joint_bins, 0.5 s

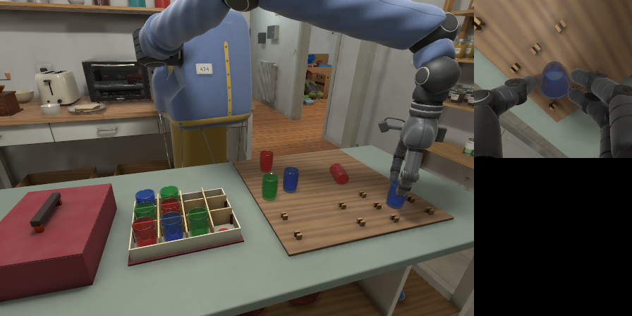R joints 108 -11 -119 60 -70 30 35, 874 235 80, 0 -1 -100, -60 80 -1, 46, tips 0 -35 177, 15 34 178, -15 34 178. Torso joints 601. Base. Camera 1199 -387 404, -82 39 -42, 42 91 1

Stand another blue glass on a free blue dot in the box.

128 128 128 128 128 128 128 32 128 135 126 128 123 127 128 124 128 128 128 128 128
